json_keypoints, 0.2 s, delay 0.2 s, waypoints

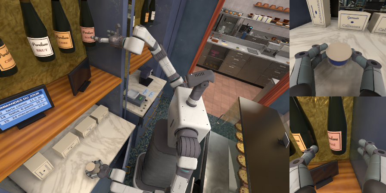R 605 -125 1738, 91 -40 -6, -41 -91 -1, 105, tips 0 -61 145, 12 60 147, -12 61 146. L 582 301 928, 95 -14 -27, -15 -99 0, 51, tips 0 36 145, 12 -33 147, -12 -31 147. Camera 292 635 2013, 0 -75 -66, -98 -13 15
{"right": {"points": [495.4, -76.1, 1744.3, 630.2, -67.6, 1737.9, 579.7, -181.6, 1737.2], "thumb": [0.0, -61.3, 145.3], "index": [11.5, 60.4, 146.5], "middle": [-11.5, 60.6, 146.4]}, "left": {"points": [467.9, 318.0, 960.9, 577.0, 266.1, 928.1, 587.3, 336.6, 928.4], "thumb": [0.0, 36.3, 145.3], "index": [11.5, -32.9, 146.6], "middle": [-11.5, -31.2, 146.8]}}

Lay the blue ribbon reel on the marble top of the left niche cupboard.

{"right": {"points": [494.6, -75.3, 1744.6, 629.5, -66.5, 1738.3, 578.7, -181.1, 1737.6], "thumb": [0.0, -61.6, 145.2], "index": [11.5, 59.5, 146.3], "middle": [-11.5, 60.9, 146.4]}, "left": {"points": [471.3, 314.2, 957.0, 581.1, 269.3, 923.4, 589.4, 325.5, 923.5], "thumb": [0.0, 25.4, 143.3], "index": [11.5, -23.4, 145.0], "middle": [-11.5, -22.9, 145.4]}}
